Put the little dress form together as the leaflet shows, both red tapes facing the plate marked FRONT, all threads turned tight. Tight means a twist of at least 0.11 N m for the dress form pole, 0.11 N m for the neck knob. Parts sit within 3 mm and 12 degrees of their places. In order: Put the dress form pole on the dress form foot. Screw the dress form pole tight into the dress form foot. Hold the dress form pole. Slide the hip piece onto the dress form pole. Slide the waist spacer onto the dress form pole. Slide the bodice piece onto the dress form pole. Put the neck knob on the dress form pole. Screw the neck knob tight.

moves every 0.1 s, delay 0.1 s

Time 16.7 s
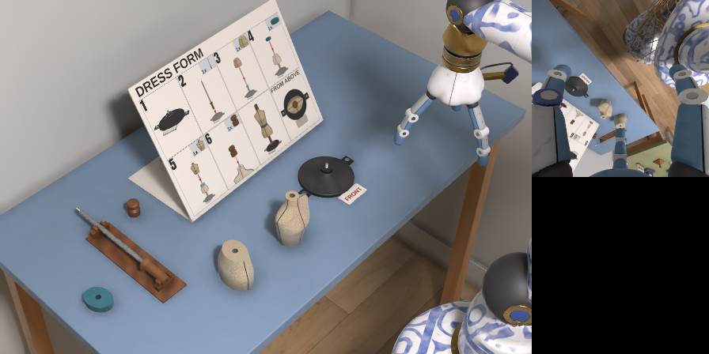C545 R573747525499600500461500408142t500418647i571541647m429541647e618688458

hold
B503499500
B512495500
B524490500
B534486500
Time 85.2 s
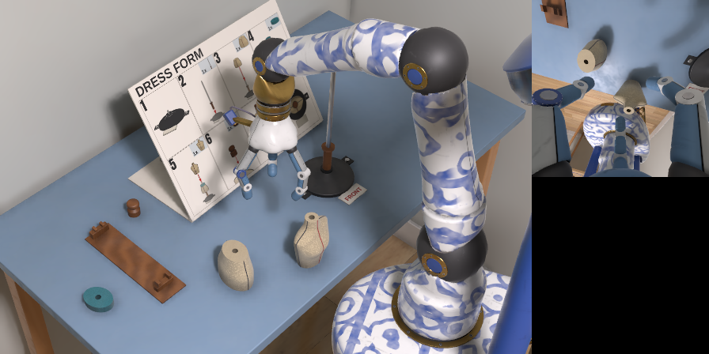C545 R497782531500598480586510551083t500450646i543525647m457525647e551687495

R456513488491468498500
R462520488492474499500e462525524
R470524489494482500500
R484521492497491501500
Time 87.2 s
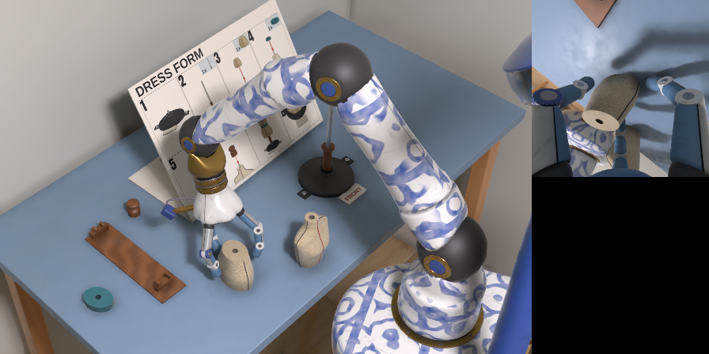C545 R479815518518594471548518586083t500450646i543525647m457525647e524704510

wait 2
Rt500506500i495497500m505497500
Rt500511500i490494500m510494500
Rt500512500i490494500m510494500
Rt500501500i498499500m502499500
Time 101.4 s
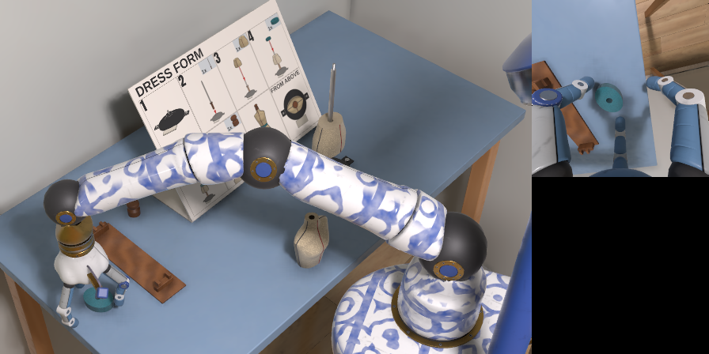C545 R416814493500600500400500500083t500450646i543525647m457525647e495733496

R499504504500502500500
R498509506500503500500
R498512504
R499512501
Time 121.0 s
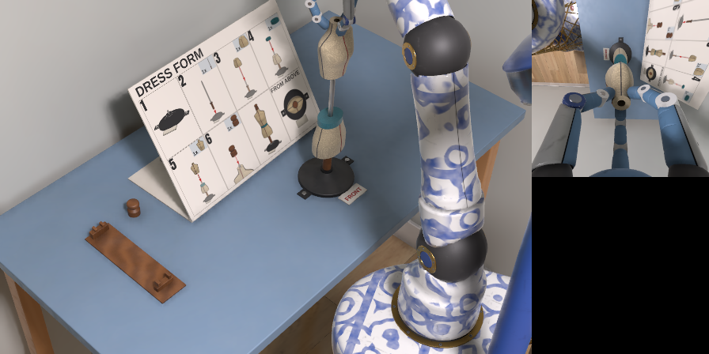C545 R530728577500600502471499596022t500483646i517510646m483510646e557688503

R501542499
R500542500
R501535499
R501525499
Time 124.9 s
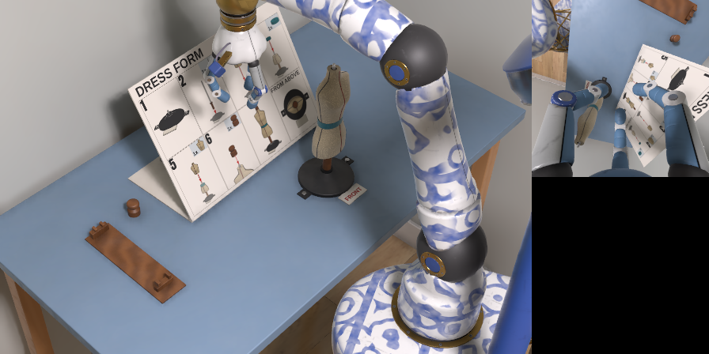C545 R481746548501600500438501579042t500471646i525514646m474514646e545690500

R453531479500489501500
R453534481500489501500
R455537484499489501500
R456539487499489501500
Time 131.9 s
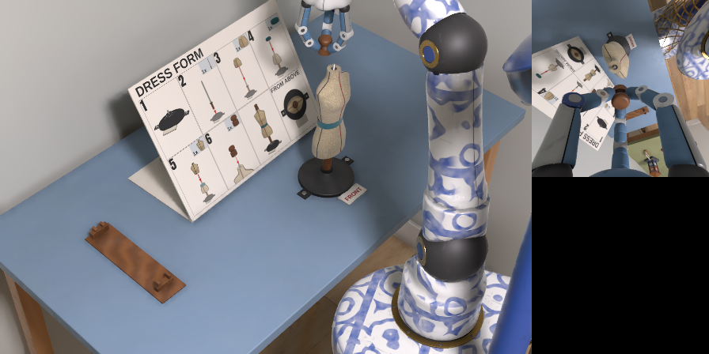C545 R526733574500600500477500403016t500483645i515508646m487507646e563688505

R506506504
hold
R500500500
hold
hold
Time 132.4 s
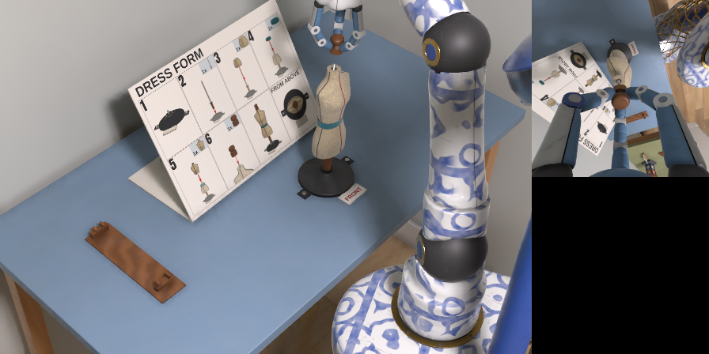C545 R530735577500600500479500402016t500483645i515508646m487507646e564688505

R499502501
R499504501t500511495i485490492m515492492
R499505501499500500500
R500505500
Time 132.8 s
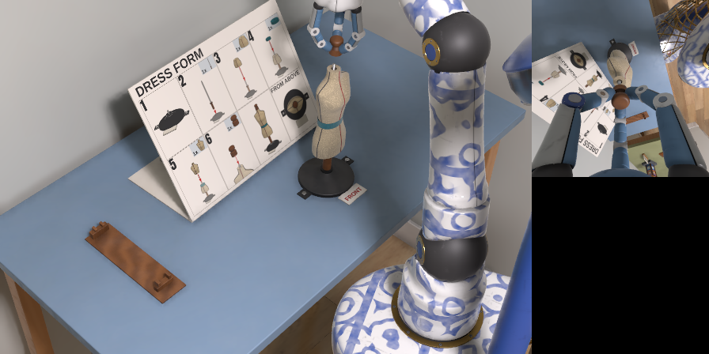C545 R530737577500600500479500402016t500483646i515508646m487507646e564688505

R500505500
R500505500
R499505501
R499505501499500500500
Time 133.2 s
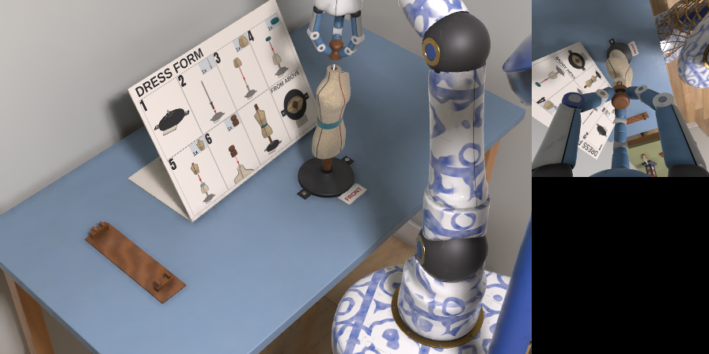C545 R530739577500600500479500402016t500483646i515508646m488507646e564688506

R500505501
R500506501
R500506500
R499505500
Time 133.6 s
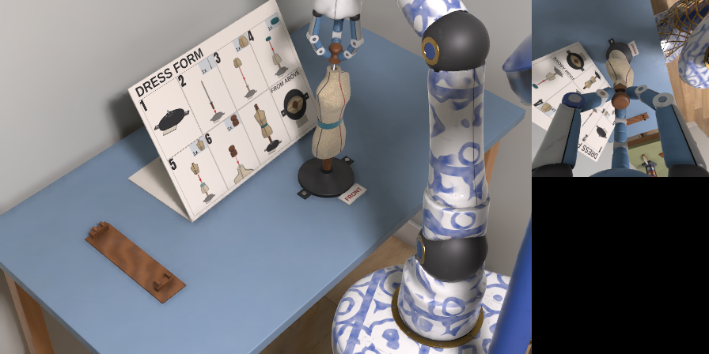C545 R530741578500600499479499402016t500483646i515508646m488507646e564688506

R500505500
R500505500
R500505500
R500505500
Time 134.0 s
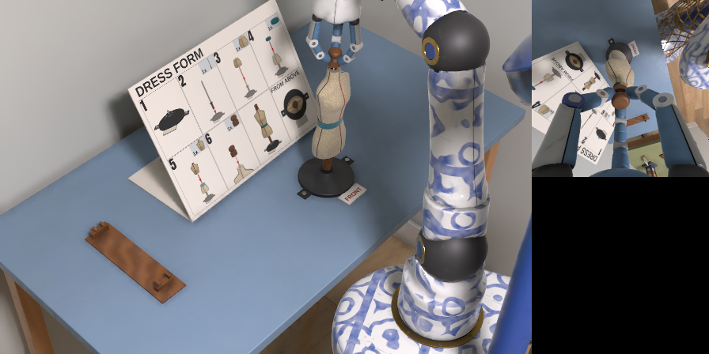C545 R530743578500600499479499402016t500483646i515508646m488507646e564688506

R500505500
R500505500
hold
R500500500
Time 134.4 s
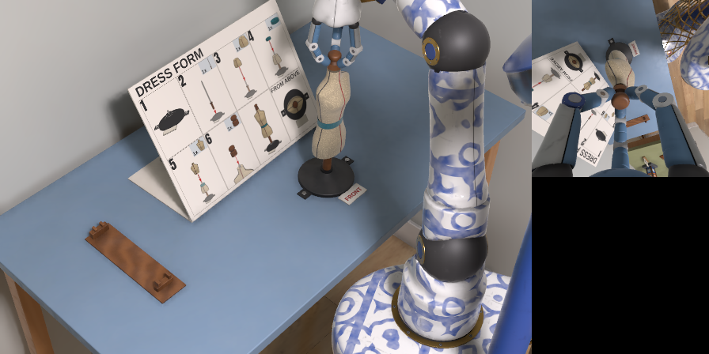C545 R529745578500600499479499402016t500483646i515508646m488507646e564688506

hold
R500500500
hold
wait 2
R500500500500508500500
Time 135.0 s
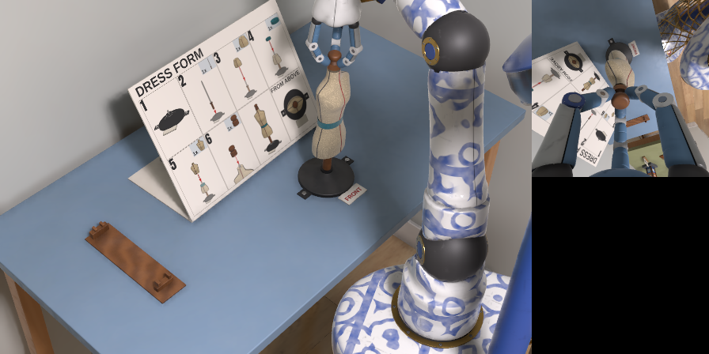C545 R529745578500600499479499402016t500483646i515508646m488507646e564688506

R500500500500518500500i486492492m513492493
R500500500499534499500t500510495
R500500500499548499500m512493493
R500500500500555499500
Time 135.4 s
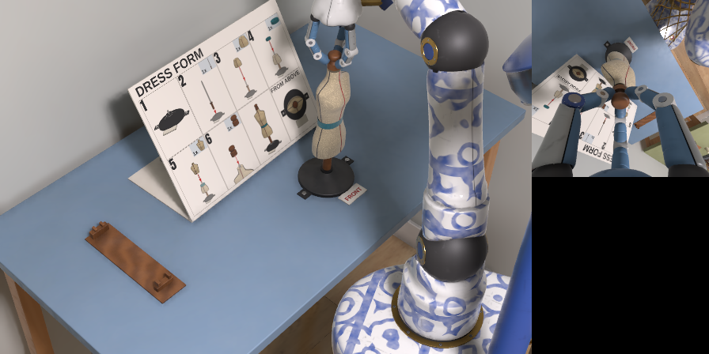C545 R529745578500600498446498416016t500483646i515508646m488507646e563688506

R500500500500557498500t500509496i487493493
R500500500500557498500m512493494
R500500499500557499500
R500500499500557499500
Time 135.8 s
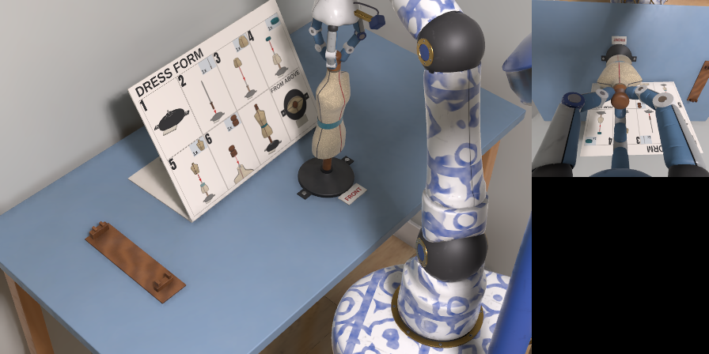C545 R529745578500600499402500482016t500482646i515507646m487507646e562688505

R500500499499558499500
R500500499499557498500
R500500499499557498500
R499500498499557499500
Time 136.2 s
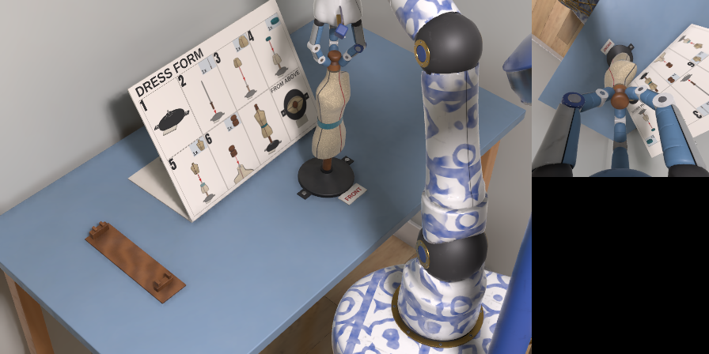C545 R530745578500600499421501561016t500482646i515508646m487507646e561688505

R499500498500557499500
R499500498499557499500
R498500498499557499500
R498500499499557499500
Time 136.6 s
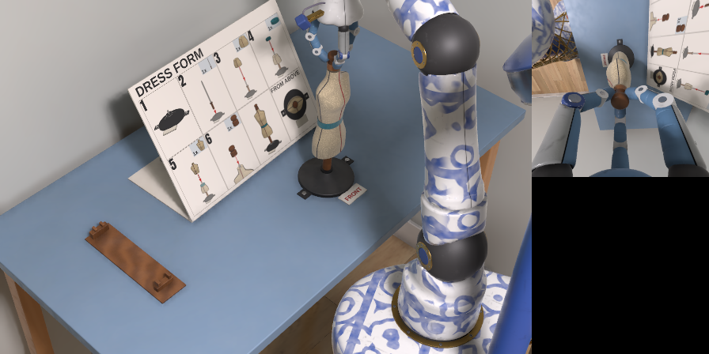C545 R530745578499600499492501600016t500482646i514508646m487507646e560688504

R498500499500557499500
R498501499500556499500e500500501
R498500499499556499500
R498500500499557499500
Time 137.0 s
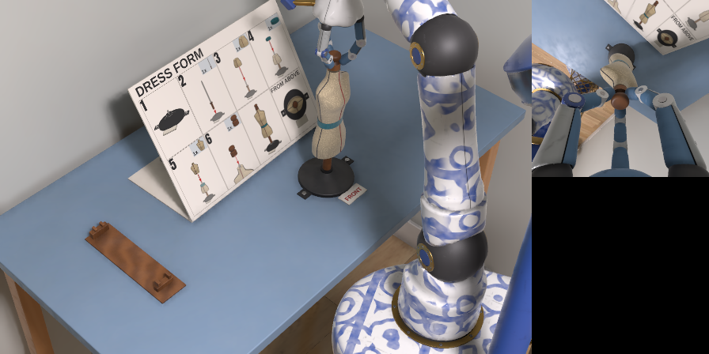C545 R530745578500600499567501574016t500483646i514508646m487507646e559688504

R497500499500557499500
R498500500500557499500i489491493
R498500500500557499500
R498500500500557499500
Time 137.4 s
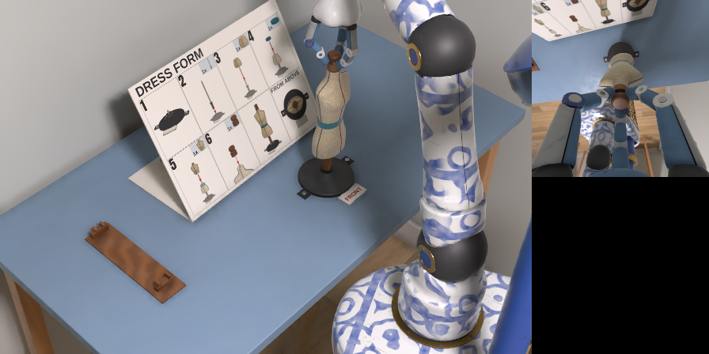C545 R530745578500600498600500500016t500483646i514508646m487508646e558688503

R498500500500557499500
R498500501500557499500
R499500501500553499500
R499500501500534500500
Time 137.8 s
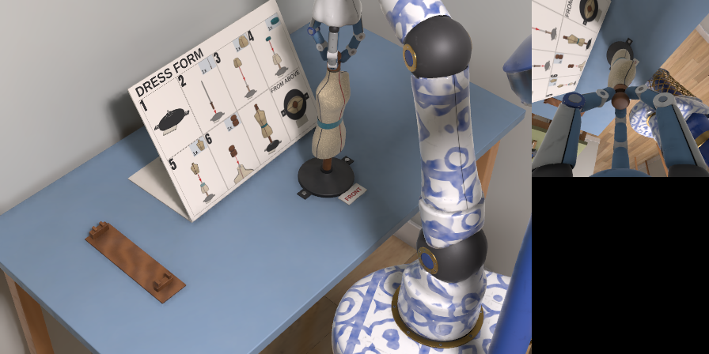C545 R530745578500600498568499426016t500483646i515508646m488508646e557688503

R499500501500513500500
hold
hold
R499500501500498500500t500507497i490494495m508494495
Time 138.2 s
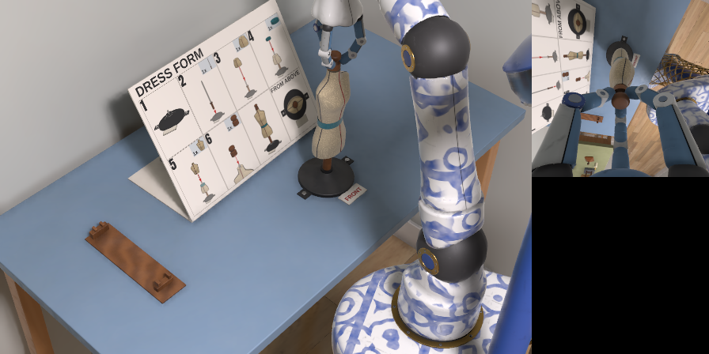C545 R530745578500600498551498414016t500483646i515508646m488508646e556688503

R499500501500494500500t500502499i497498499m503498499
R499500501500487501500t500499500i501500500m499500500
R500500500500478501500t500498500i501500500m499501500
R500501500501463501500t500498500i502500500m499501500
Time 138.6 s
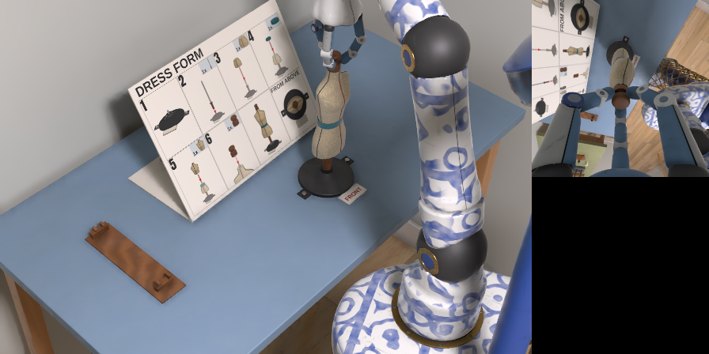C545 R530745578500600498562499421019t500482646i516509646m486508647e556688503

R500501501501450501500t500498500i502500500m498501500
R500500500500444501500
R500500500500444501500t500501500i501499499
R500500500500444502500t500501500m500501499
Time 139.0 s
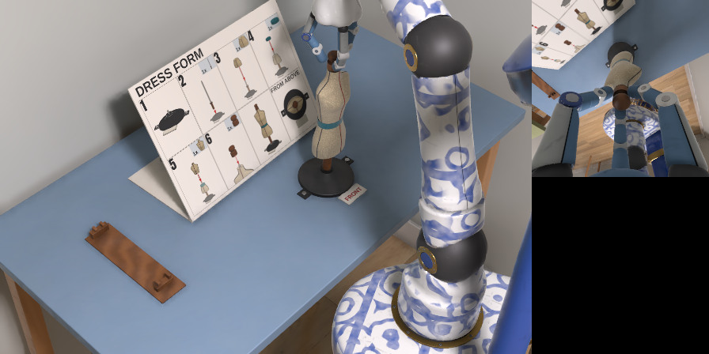C545 R529745578500600498598500481024t500480646i519510647m484509647e557688503

R500500500500443502500
R500500501500443501500m501500499
R500500500500443501500
R500500500500444501500e506500503
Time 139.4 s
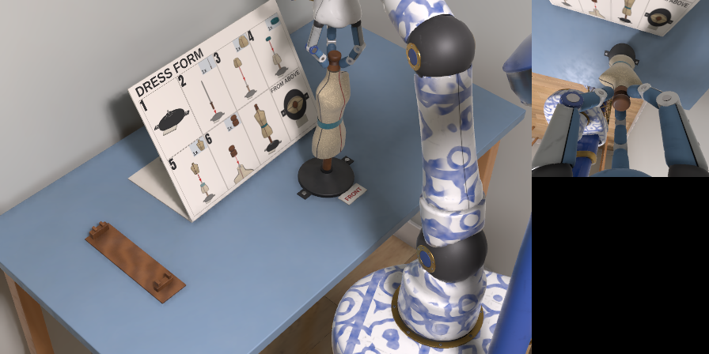C545 R530745578500600499574501567024t500481646i519509646m483510646e558688504

R500500500500443502500m502500500
R500500501500443502500
R499500500500443501500
R500500500500443501500
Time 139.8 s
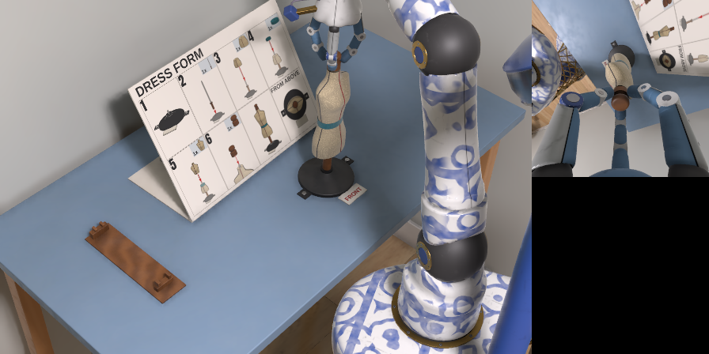C545 R530745578500600499511501599024t500481646i519509646m483510647e560688504

R500500500500443501500i499500500m503500499
R500500500500444501500
R499500500500443501500
R500500500500443502500
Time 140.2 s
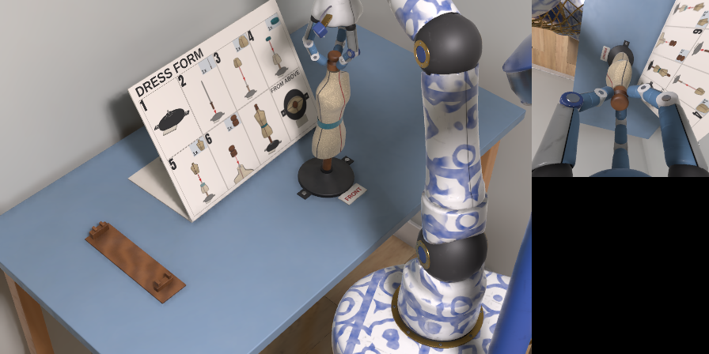C545 R530745578500600499427501568023t500480646i518509646m484510646e561688505

R500500500500443502500m502499500
R500500500500443501500
R500500500500443501500
R500500500500444501500
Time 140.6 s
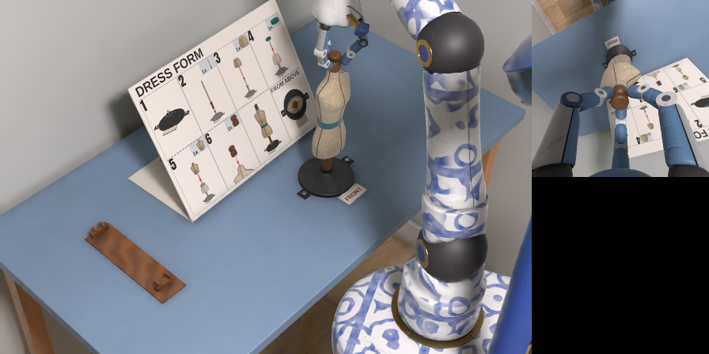C545 R530745578500600498400500503022t500480646i518509646m485510646e562688505

R500500499500444501500
R499500499500443501500
R500500500500443502500m501499499
R500500500500443502500
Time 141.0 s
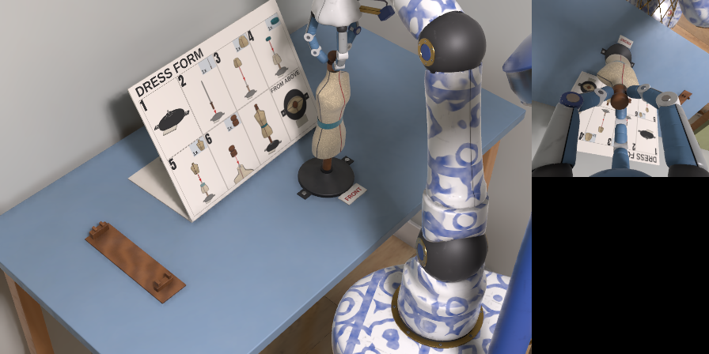C545 R529745578500600498430499428022t500480646i518509646m485510646e562688506

R500500500501443502500
R500500500501443501500t500501499
R500500500500447501500
R500500500500467501500m500501500
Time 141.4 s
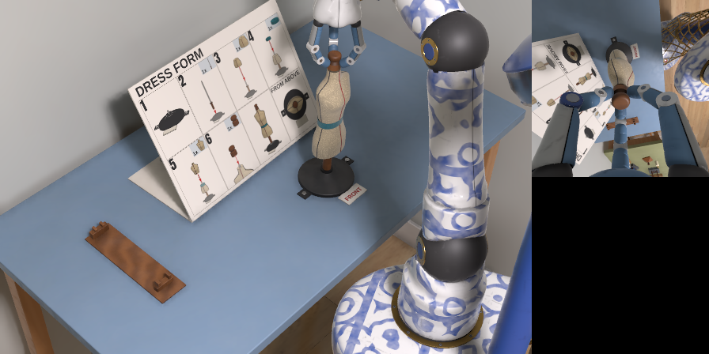C545 R529745578500600498514498401021t500481645i518509646m486509646e564688506

R501500500500487501500m499501500
hold
hold
R501500501500502500500t500500502i499501501m501499501
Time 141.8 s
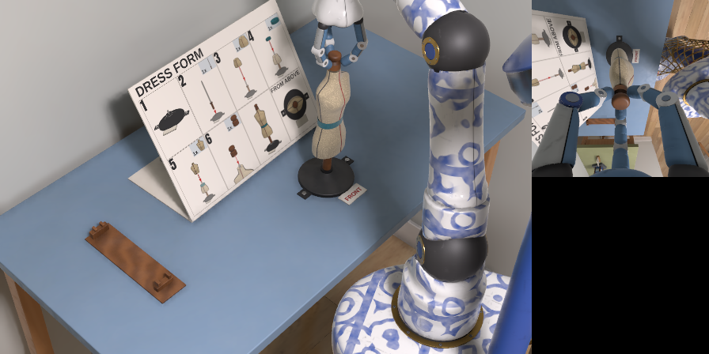C545 R530745578500600498526498403022t500481645i518509646m485510646e564688506

Rt500502502i497499501m502498501
R501500501500502500500t500503501m501499501
R501500501500504500500t500499500i496498500m499500500
R501500500500512499500t500503498i497498498m505497497
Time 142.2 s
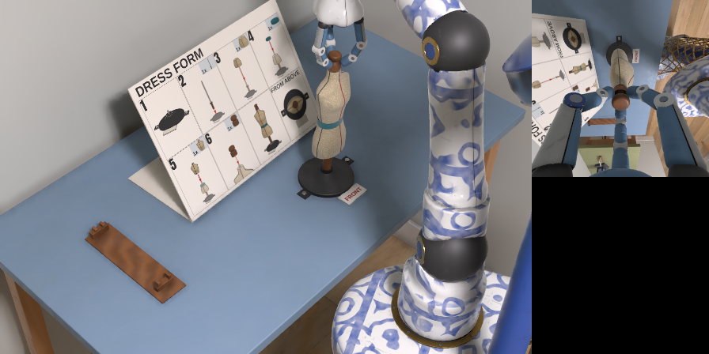C545 R530745578499600498522498402021t500481647i516509647m484510647e564688506

R500500500500521499500t500507497i493496496m509494495
R500500500500536499500i495497497
R500500500500549499500i494498497m509493496
R500500500500556498500t500506497i492497496m509492495
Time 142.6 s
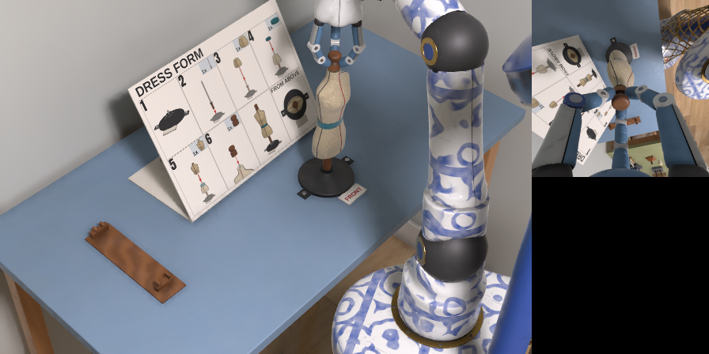C545 R530745578500600498483498401018t500483646i515508646m486510646e563688506

R500500500500557498500t500507497i491497496m510491495
R500500500499557499500t500508497i490496496m511491494
R500500500499557499500t500509496i489496494m512490493e501500501
R500500501500557498500t500510496i488495494m513490492
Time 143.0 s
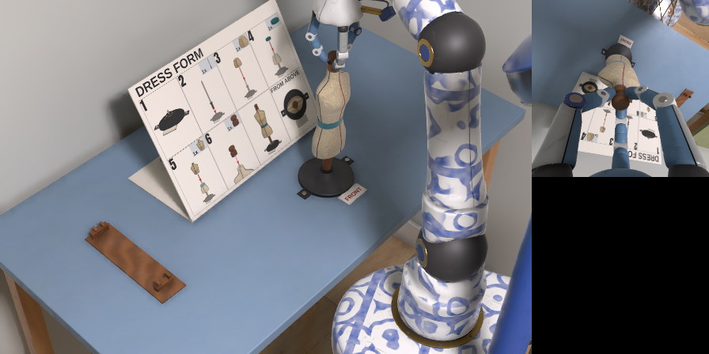C545 R530745578499600498416498446017t500484646i515508646m486509646e562688505

R500501501500557498500i487495493m513489492
R500500500500557499500
R500500500499557499500
R500500501499557499500
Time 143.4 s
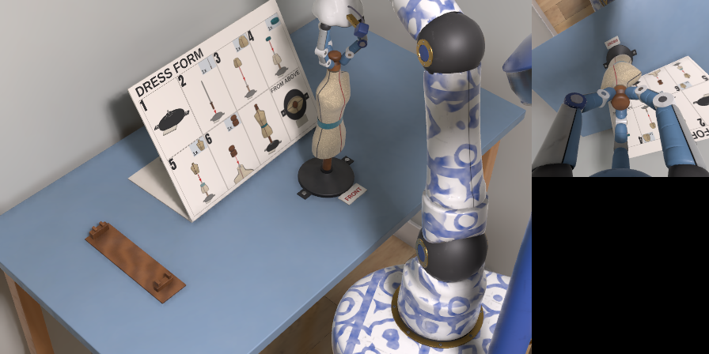C545 R530745578500600499403500526017t500484646i515508646m487509646e562688505

R500500501499556498500
R501500500500557498500
R500501500500557499500
R500500500500557499500t500510495i487497494m512489493
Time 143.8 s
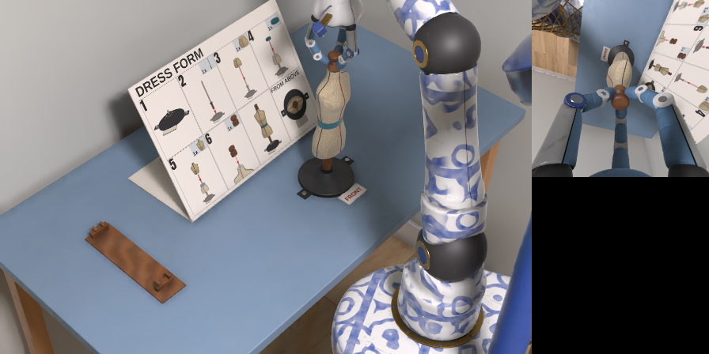C545 R530745578500600499454501589016t500484646i515507646m487509646e560688505

R500500501499557499500
R500500501499557499500
R501500500500557499500
R501500500500557498500
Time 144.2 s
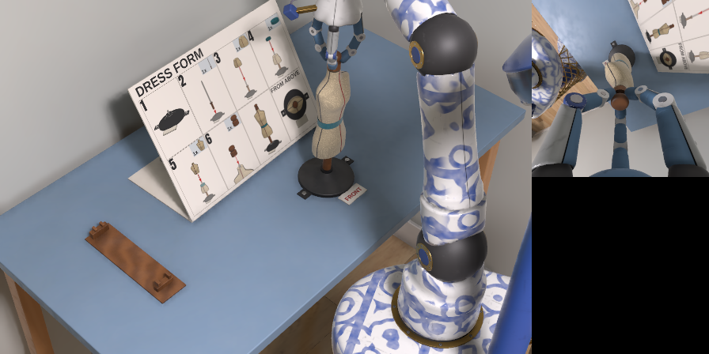C545 R530745578500600498534502594017t500483646i514508646m486508646e559688504

R500500500500557498500
R500500500500557499500
R501500500500557499500
R501500500500557499500e501500500
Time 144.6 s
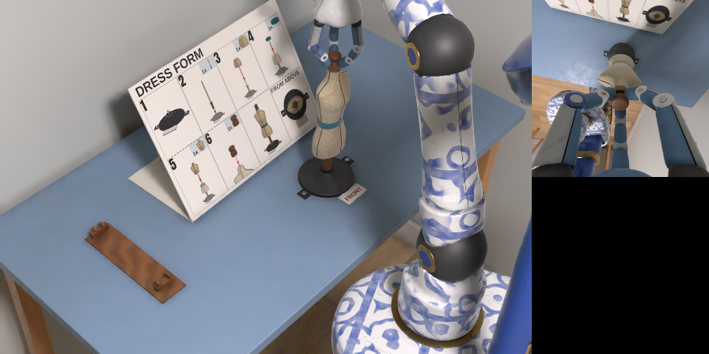C545 R530745578500600498593501538016t500483646i514508645m486508646e558688504

R500500500500557499500
R500500500500556499500
R500500500500557498500
R500500500500557498500
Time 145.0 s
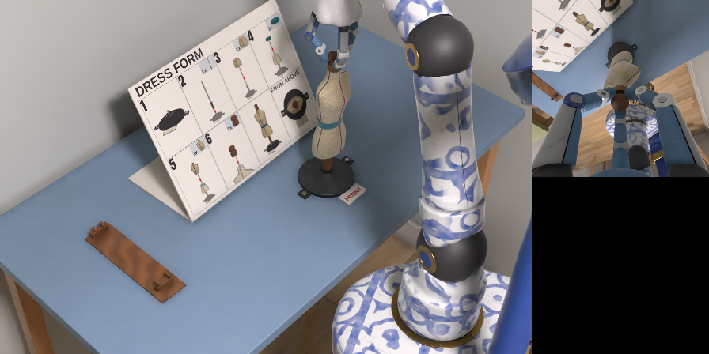C545 R530745578500600498591500458016t500484646i514508645m485508647e558688504

R500500500500553499500
R500500500500534499500
hold
R500500500500502500500t500508496i491497496m511491493
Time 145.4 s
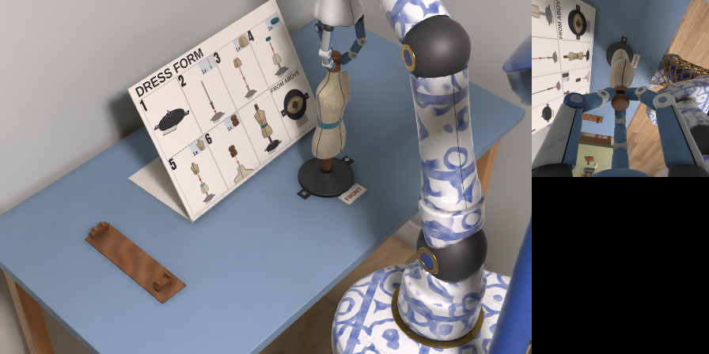C545 R530745578500600498550498413016t500484646i514508645m485508647e556688503

Rt500506497i493498497m509492494
Rt500505498i495499498m507494496
R500500500500498500500t500502499i498500499m503498499
R500500500500495500500t500499500i501500500m500500501
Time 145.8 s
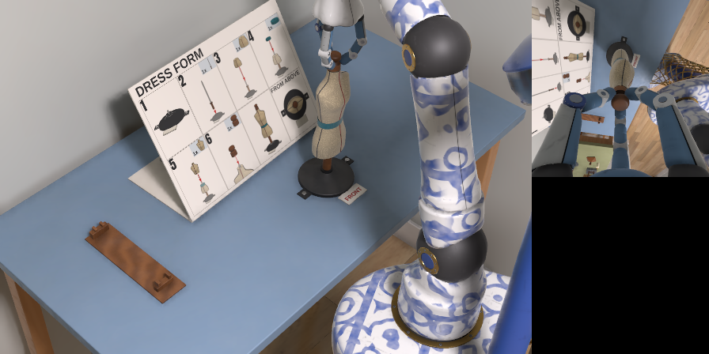C545 R530745578499600498550499414018t500483646i514509646m485509647e556688503

R500500500500487500500t500499500i501500500m499500500
R500500500500478500500t500498500i501501500m499501500
R500501500500463501500t500498500i502501500m498501500
R500501500500451501500t500498500m499502500
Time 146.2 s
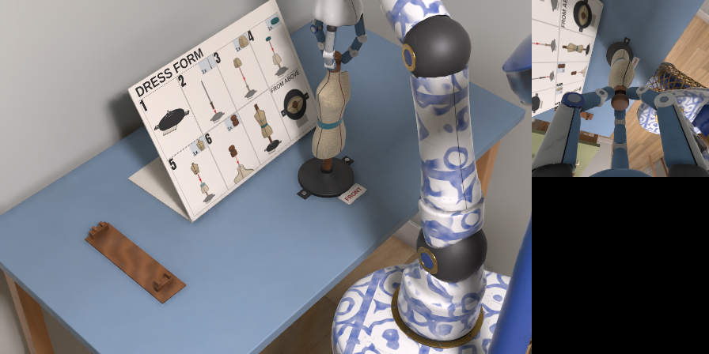C545 R530745578500600498575499434022t500481646i516510646m483509647e557688503

R500500500500445501500
R500499500500443502500
R500499500500443502500m499501500
R500500500500443502500t500499500i501500500
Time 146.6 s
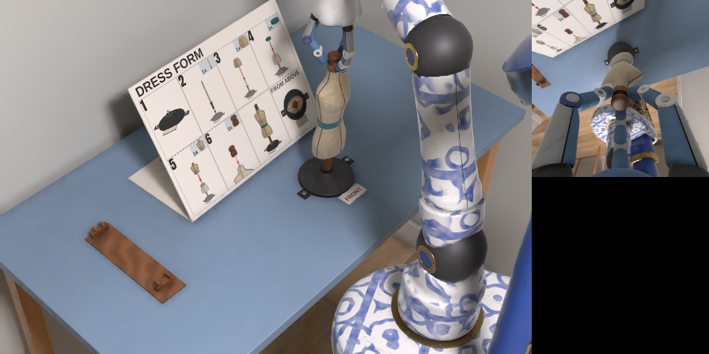C545 R530745578500600498600500499024t500480646i517510646m482511647e557688504

R500500500500443501500
R500500500500442501500i502501500
R500500500500442502500
R500500500500444502500
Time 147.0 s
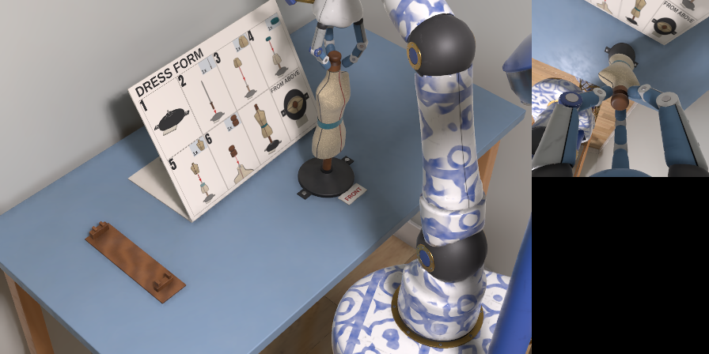C545 R530745578500600498560501580027t500479646i519511646m481511647e559688504

R500500500500443502500
R500500500500443501500
R500500500500443501500
R500499500500443501500
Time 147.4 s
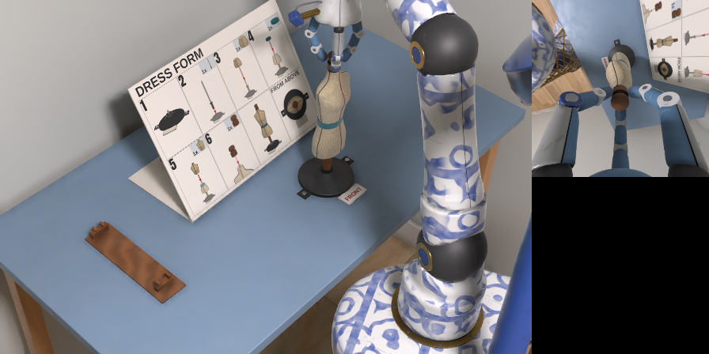C545 R530745578500600498481502598027t500479646i519511646m481511647e559688504

R500499500500443502500
R500500500500443502500e506500503
R501500500500443501500
R501500500500443501500
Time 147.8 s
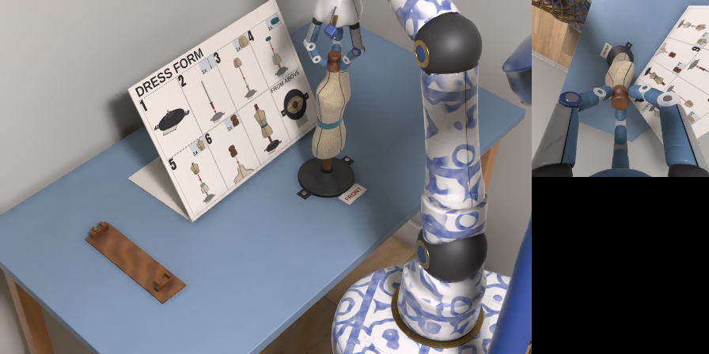C545 R530745578500600498415501553027t500479646i519511646m481511647e561688505

R499500500500443502500
R500500500500444502500
R500500500500443501500
R500500500501443501500
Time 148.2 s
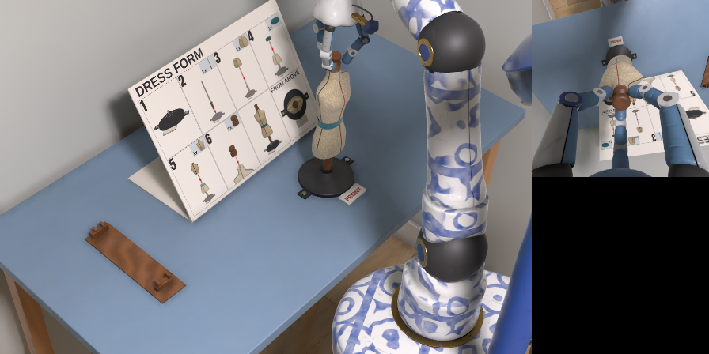C545 R530745578500600498404499473027t500479646i519511646m481511647e562688506

R500500500501443502500
R500499500500443502500
R500499500500443501500
R500500500500443501500
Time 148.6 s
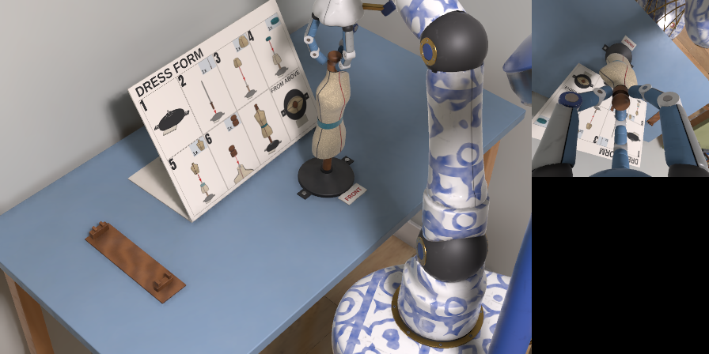C545 R530745578500600498455498411027t500479646i519511646m481511647e563688506

R500500500501443501500
R500500500501447502500
R500500500500466501500
hold
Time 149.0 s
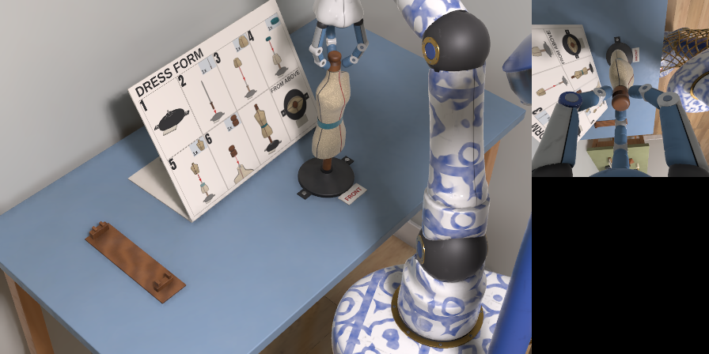C545 R530745578500600498521499402027t500479646i519511646m481511647e564688506

hold
hold
R501500499500501500500t500502500i499499500m503497499
R501500499500502500500t500504500i497498500m505496499
R500499499500502500500
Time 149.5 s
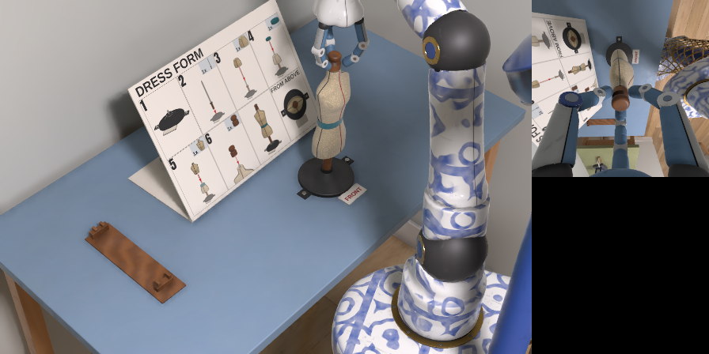C545 R530745578500600498524498403025t500480646i519511646m482510647e564688506

R500499500500504500500t500500501i497498501m501500500
R500500500500511500500t500499500i497498501
R500500500500521500500i496498501m499500500
R500500500500536499500i497499500
